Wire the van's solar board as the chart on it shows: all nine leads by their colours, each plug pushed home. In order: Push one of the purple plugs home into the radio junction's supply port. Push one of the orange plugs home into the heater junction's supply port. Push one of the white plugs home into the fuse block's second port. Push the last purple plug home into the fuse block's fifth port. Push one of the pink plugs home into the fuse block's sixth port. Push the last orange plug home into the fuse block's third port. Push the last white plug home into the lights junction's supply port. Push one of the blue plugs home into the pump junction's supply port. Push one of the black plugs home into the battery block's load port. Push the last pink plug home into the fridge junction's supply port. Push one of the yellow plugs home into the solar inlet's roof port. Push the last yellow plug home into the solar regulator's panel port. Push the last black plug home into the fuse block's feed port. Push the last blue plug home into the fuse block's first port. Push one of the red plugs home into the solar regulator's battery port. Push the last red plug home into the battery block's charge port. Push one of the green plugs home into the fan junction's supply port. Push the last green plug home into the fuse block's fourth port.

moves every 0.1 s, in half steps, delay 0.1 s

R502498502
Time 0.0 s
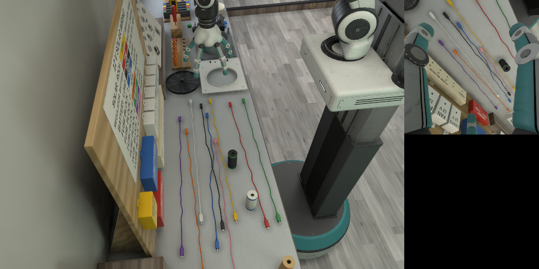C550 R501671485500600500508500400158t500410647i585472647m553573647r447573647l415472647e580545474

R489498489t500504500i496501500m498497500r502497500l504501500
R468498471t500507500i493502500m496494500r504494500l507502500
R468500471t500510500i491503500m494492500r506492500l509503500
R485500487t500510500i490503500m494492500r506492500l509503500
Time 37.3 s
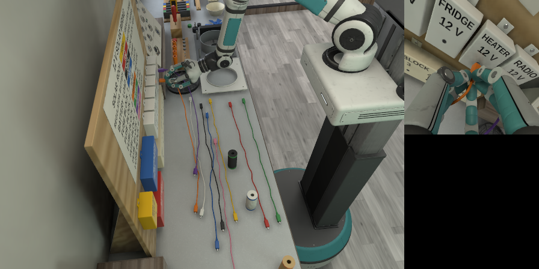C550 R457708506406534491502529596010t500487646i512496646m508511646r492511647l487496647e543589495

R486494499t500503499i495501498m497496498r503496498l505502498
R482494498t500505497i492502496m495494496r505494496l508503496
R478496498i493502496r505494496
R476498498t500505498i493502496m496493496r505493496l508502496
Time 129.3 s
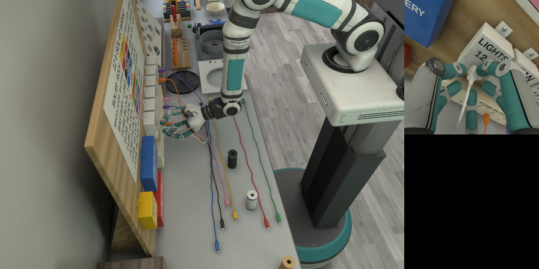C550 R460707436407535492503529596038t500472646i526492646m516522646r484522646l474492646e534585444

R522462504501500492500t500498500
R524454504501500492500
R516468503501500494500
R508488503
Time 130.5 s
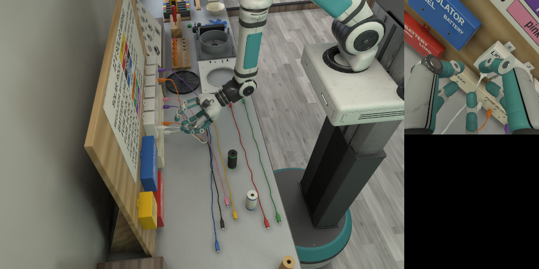C550 R478697429415544470481527594046t500469646i529490647m519525646r482525647l471491647e545568449

R538534435501462494500
R536538433502462494500
R534540431504462494500
R532542432502462496500
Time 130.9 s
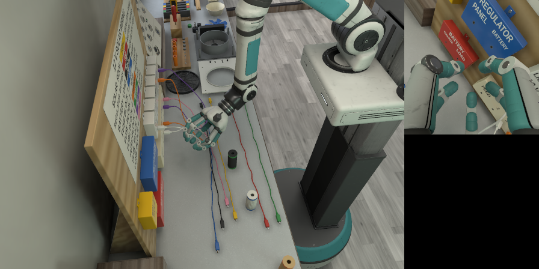C550 R486705413429548449457527586046t500469646i529490647m519525646r482525647l471491647e542572447

R530542432502462496500
R528540432504462496500
R528540432504462496500
R530542432504462496500
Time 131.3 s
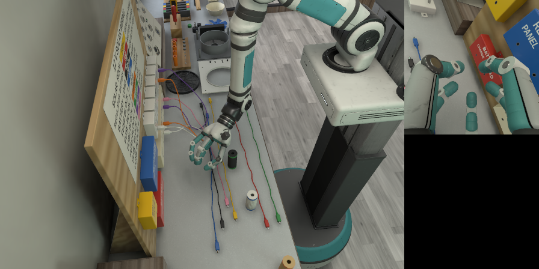C550 R492715397447552433435526571046t500469646i529490647m519525646r482525647l471491647e537580442

R530544432504464496500
R528544432504464496500
R528544432504464496500
R528546432504462498500
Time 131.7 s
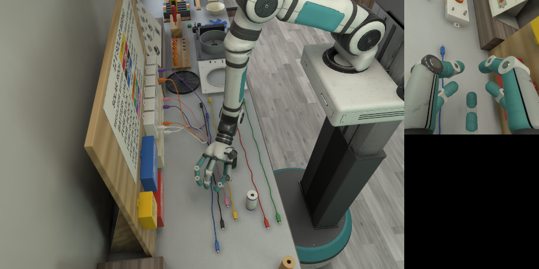C550 R499725381469556423418525551046t500469646i529490647m519525646r482525647l471491647e534588435

R528552434506462499500
R525556436506464499500
R523558442504466498500
R520558450504468500500
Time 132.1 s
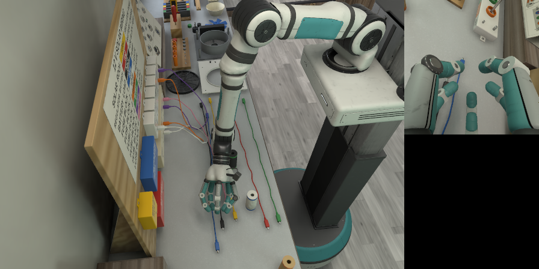C550 R505738365493559420407525527046t500469646i529490647m519525646r482525647l471491647e532599425

R513552461504474500500
R508542475502482500500
R507522489
R504504498500498500500
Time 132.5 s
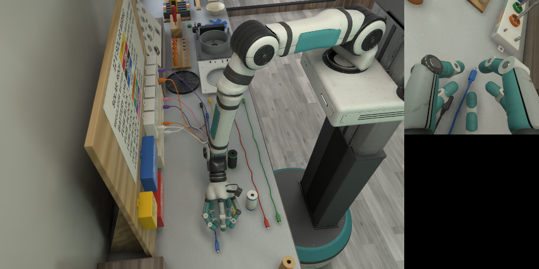C550 R508749357507561421404525511046t500469646i529490647m519525646r482525647l471491647e531612419

hold
hold
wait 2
R490510481500508500500
R479522460500518500500
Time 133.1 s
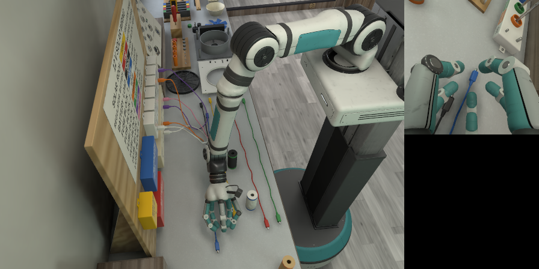C550 R508749357507561421404525511046t500469646i529490647m519525646r482525647l471491647e532613419

R478532454500520500500
R479536460500518502500
R488536475500512502500
R497530492t500501500i498501500m499499500r501498500l502501500
